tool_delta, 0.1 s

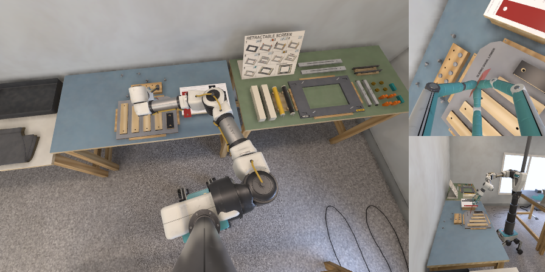R -325 963 627, -5 87 49, 11 50 -86, 0, tips 0 -5 198, 4 3 198, -3 3 198. Base. Camera 1140, 0 93 36, 100 0 0

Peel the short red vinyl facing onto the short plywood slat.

R495524514500499500527t500520491i477486487m524486487 B500500500
